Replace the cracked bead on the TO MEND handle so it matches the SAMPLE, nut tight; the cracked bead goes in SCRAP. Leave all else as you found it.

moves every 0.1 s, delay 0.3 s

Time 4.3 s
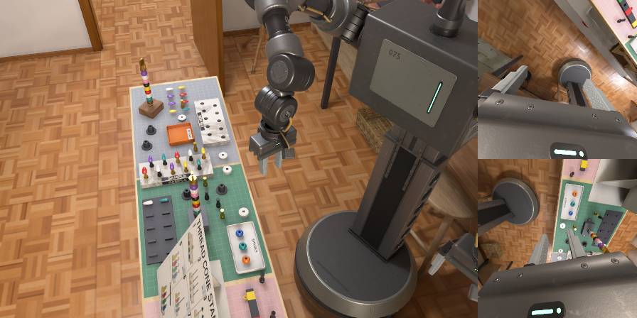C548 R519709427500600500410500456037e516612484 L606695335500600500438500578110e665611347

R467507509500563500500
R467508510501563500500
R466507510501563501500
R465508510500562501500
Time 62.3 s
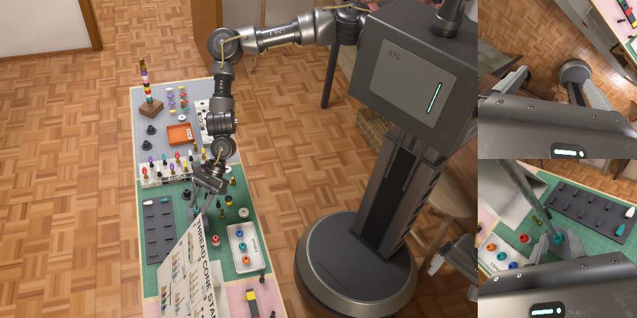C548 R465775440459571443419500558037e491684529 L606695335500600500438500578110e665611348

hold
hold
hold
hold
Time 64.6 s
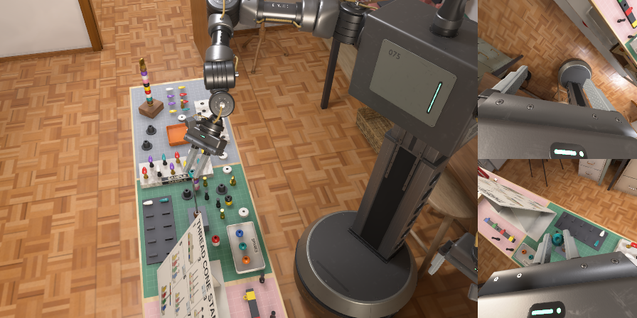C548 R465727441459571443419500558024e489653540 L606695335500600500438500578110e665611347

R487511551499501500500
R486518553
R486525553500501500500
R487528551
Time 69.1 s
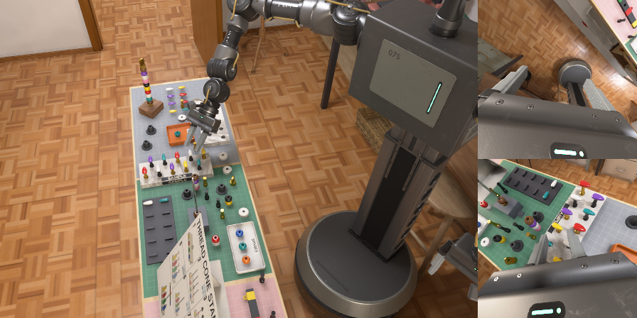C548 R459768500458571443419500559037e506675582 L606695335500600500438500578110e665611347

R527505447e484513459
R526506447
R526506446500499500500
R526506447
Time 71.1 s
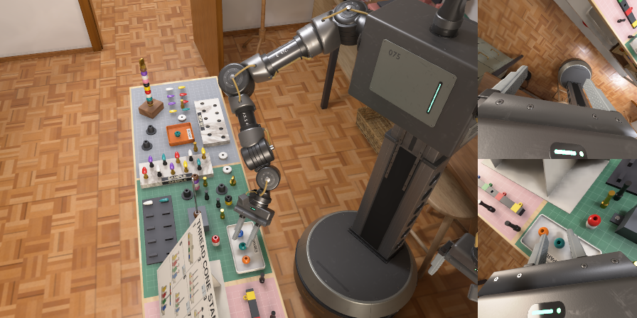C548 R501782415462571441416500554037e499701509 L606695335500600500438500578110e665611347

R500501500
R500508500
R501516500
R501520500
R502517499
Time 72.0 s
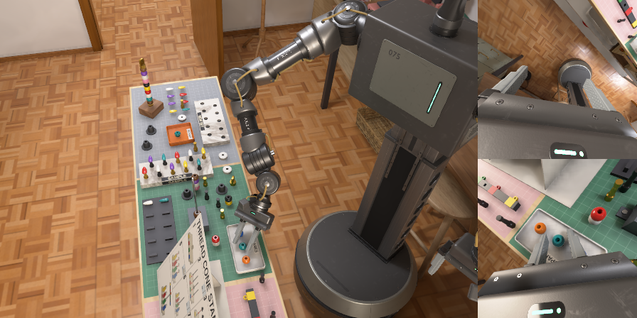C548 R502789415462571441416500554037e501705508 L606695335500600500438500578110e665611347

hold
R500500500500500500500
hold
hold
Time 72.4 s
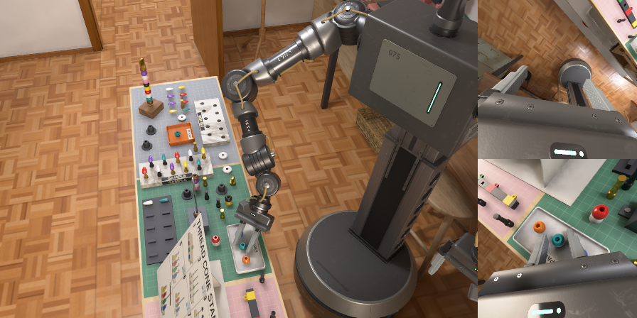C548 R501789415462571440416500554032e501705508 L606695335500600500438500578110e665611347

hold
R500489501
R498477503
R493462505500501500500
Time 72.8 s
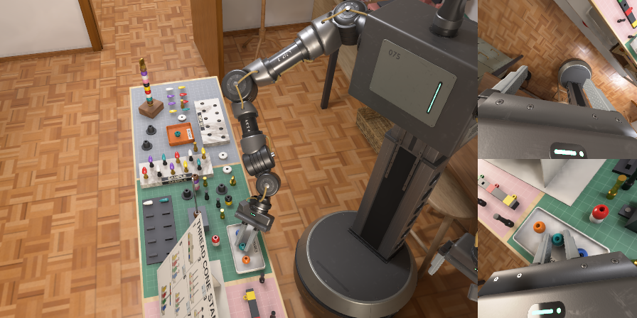C548 R501789415462571441416500554024e501705508 L606695335500600500438500578110e665611347

R488453508
R481447512
R475446516500501500500e483462523
R471447519
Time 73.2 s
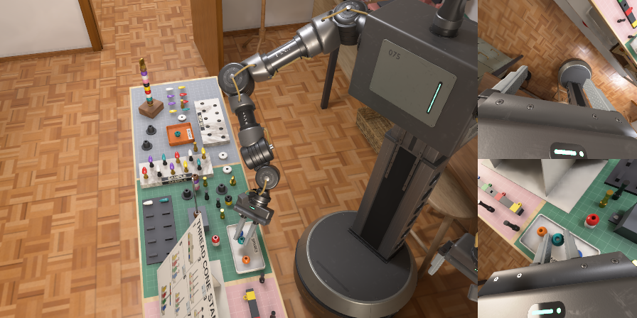C548 R500779416461571441416500555024e499701510 L606695335500600500438500578110e665611347

R470449520500501499500
R469450521500502499500
R468449521
R468449521
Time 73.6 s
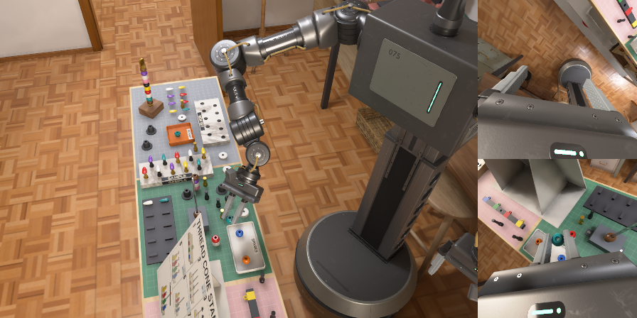C548 R489756424461570441417500555024e491684522 L606695335500600500438500578110e665611347

R468451521501501500500
R469456520e498469523
R470463519500501500500e500472522
R474478517500501500500e500485520
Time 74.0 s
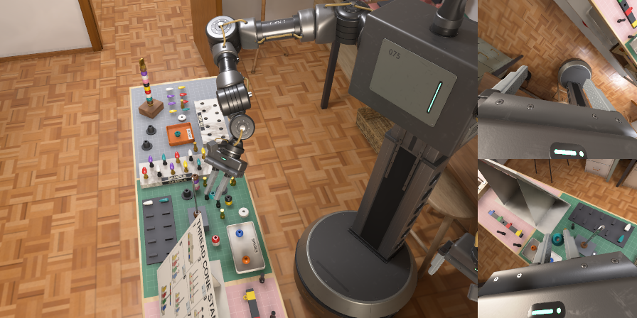C548 R478739431460571441418501557024e489675530 L606695335500600500438500578110e665611347

R479493514e502496515
R487507509
R492512505
R498512502
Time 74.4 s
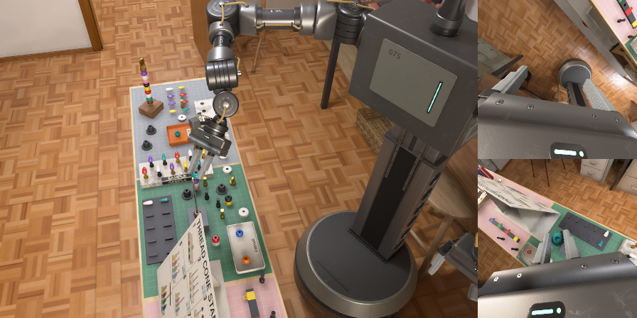C548 R468727438460571442418500558024e489664539 L606695335500600500438500578110e665611347

hold
hold
hold
R500502501
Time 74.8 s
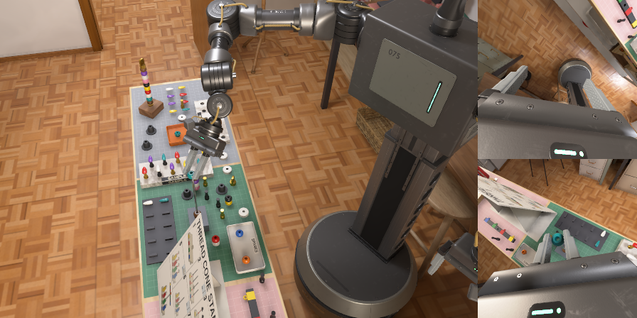C548 R465731440459571442418500558024e489667541 L605695335500600500438500578110e665611347

R500505501
R500509501
R500511500
R500516499
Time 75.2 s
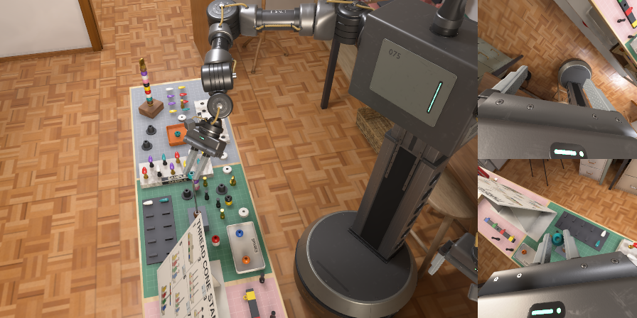C548 R465731440459571442418500558024e489667541 L606695335500600500438500578110e665611347

R500522500
R501535500
R500545500
R501554500
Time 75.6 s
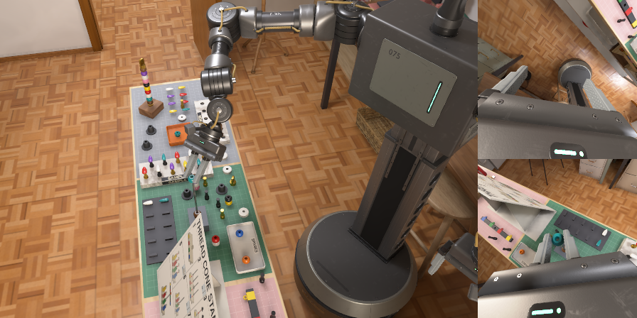C548 R465738440459571442418500558024e489671541 L606695335500600500438500578110e665611347

R500556501e505530492
R500555501e505528490
R500549500
R501538500
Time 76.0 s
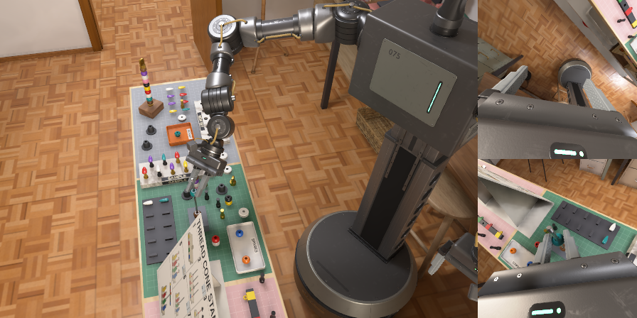C548 R465757440460571443418500558024e491682539 L606695335500600500438500578110e665611347

R501527500
R500517501
R500510501500501500513
R500504500
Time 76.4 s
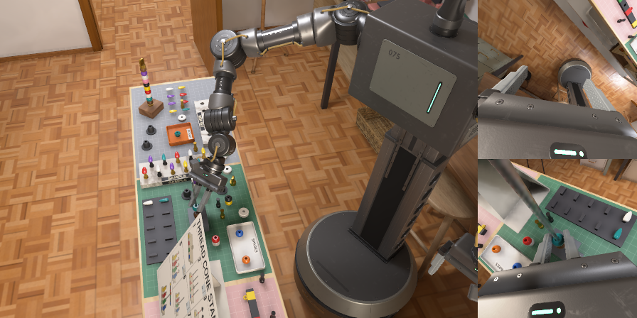C548 R465772440460571442418500558024e493689536 L606695335500600500438500578110e665611347

hold
hold
hold
hold
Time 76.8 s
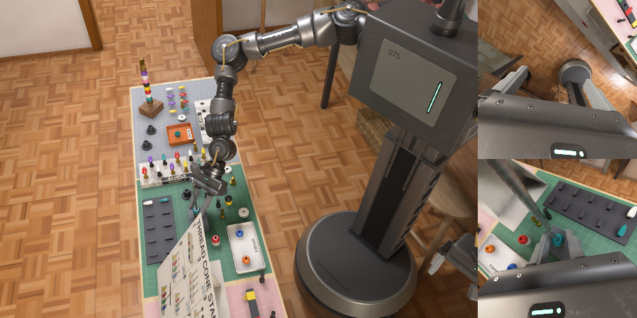C548 R465776440459571443419500559037e493692535 L606695335500600500438500578110e665611347

R505498507
R512496514
R521495521500502501500
R528495520500503501500
R530497513500504500500
R527499501500504500500
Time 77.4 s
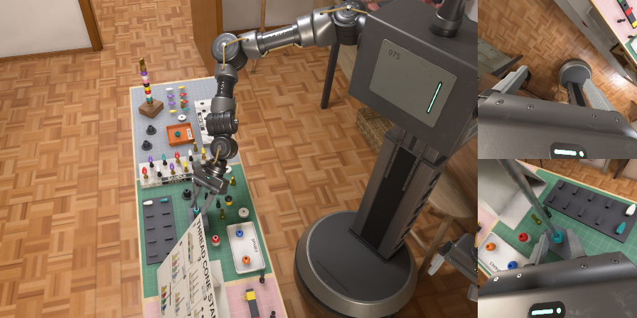C548 R468775443459571443419500559037e494692540 L605695335500600500438500578110e665611347

R521503484500504500500
R514506470500504500500
R506507458500504500500
R500508452500505500500e503511448
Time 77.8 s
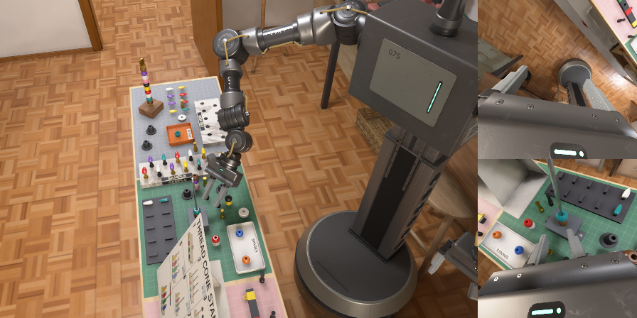C548 R477773447456571445422500562037e494693543 L606695335500600500438500578110e665611347

R498509452500506500500
R498509458500505500500
R499509471
R499507482500501500500
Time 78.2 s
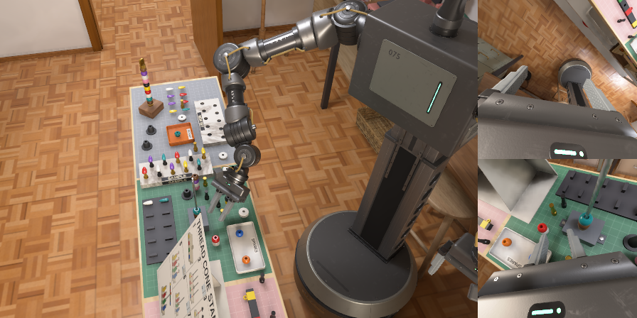C548 R481777431452571448426500567037e496699522 L606695335500600500438500578110e665611347

R499505492
hold
hold
hold
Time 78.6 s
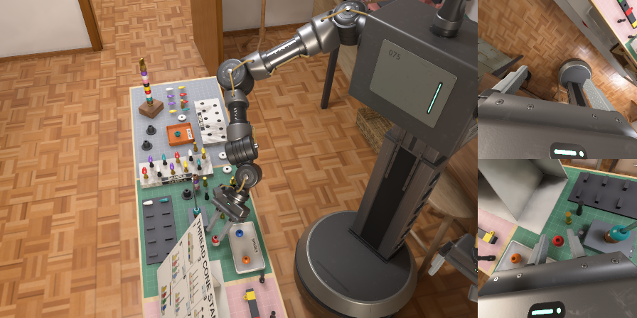C548 R480780421450571450429500570037e498701514 L606695335500600500438500578110e665611347

R500511500
R500521500
R501527501
R500522500
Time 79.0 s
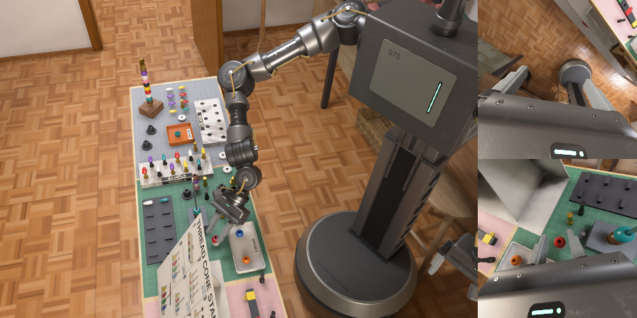C548 R480781420450571450429500570037e499702513 L606695335500600500438500578110e665611347

R501514500
hold
hold
R500499500500500500463
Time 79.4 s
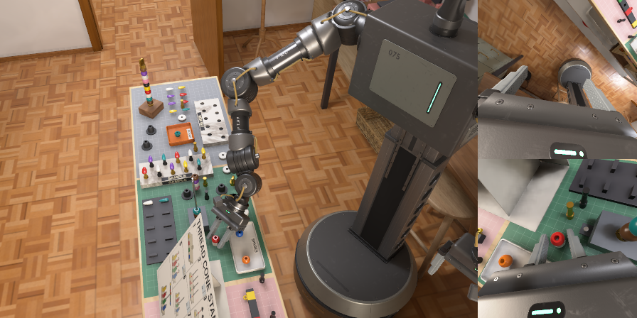C548 R480790420450571450429500570037e501707511 L606695335500600500438500578110e665611347

hold
hold
hold
hold
hold
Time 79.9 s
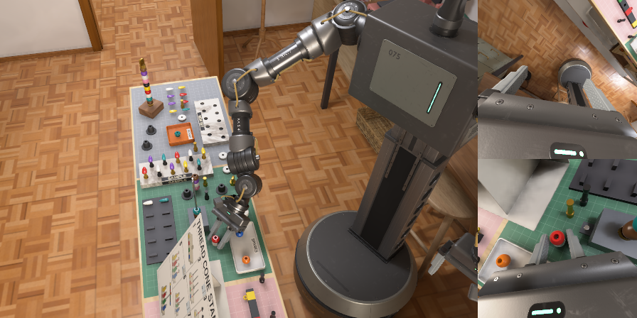C548 R480790420450571450429500570025e501707511 L606695335500600500438500578110e665611347

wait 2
R500490500
R500477500500499500500
R500460500500498500500
R500450501500497500500
R500442500500496500500
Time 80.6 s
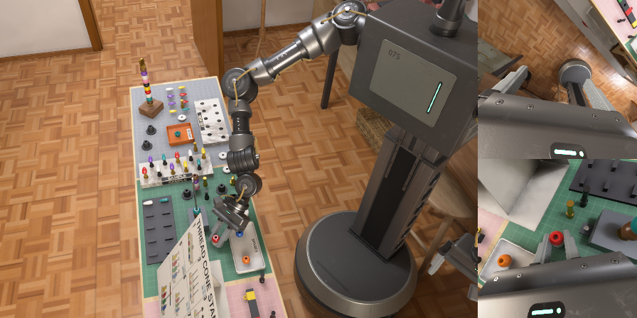C548 R480786420450571449428500570024e500705512 L606695335500600500438500578110e665611347

R499439501500495500500e485465511
R497438504500495500500
R493439508500495499500
R488442515500495499500
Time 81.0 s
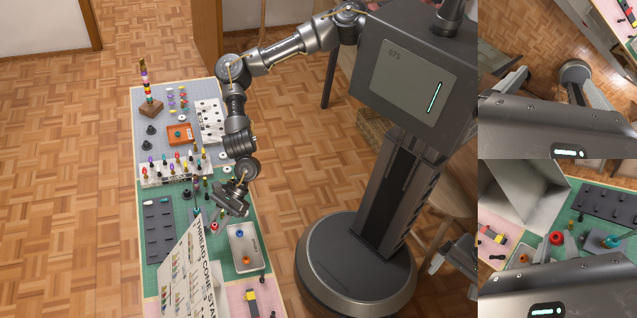C548 R480766420453570447425500566024e495694517 L606695335500600500438500578110e665611347

R483446523501495500500
R478452530501495500500
R475458533500495500500
R476468531500496499500
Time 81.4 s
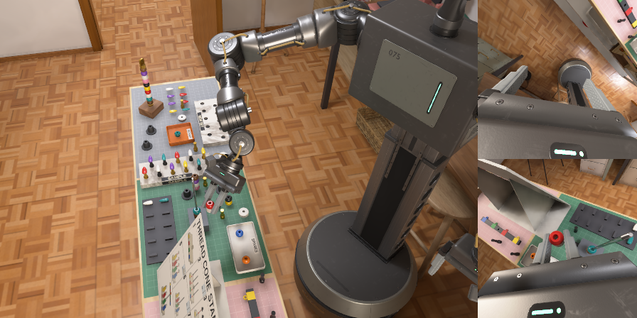C548 R476743425457570444421500561024e490681525 L606695335500600500438500578110e665611347

R480477527500497500500
R487491518
R492503511
R496507504
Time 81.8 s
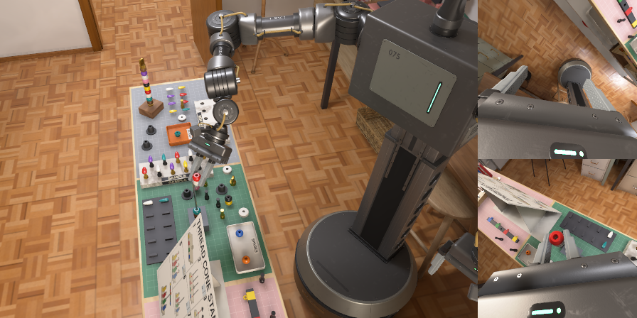C548 R467730437460571442417500556024e489672539 L606695335500600500438500578110e665611347

R498504502
hold
hold
R500502500
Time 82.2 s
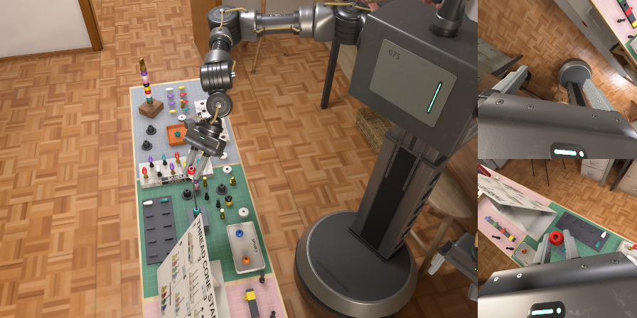C548 R465731440460571442417500556024e490673543 L606695335500600500438500578110e665611347

R500505500
R500509500
R500511500e500502500
R500516500
R500521500
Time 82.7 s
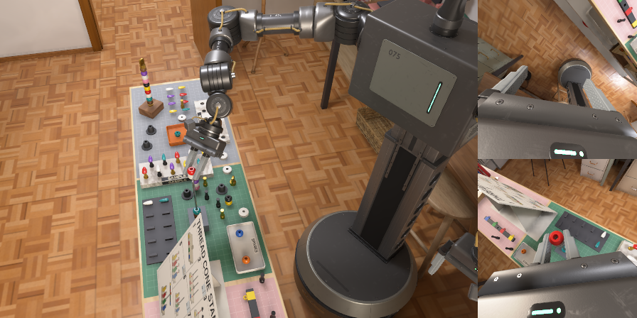C548 R465732440460571442417500556024e490673543 L606695335500600500438500578110e665611347

R501531500
R500541500
R501549500
R500552501
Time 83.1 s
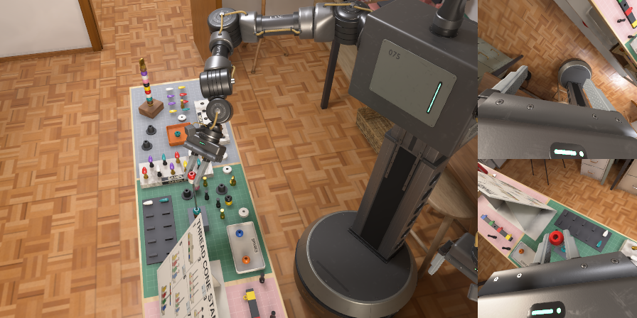C548 R465737440460571442417500556024e490675542 L606695335500600500438500578110e665611347

R500549501
R500543501
R501532500
R501524500
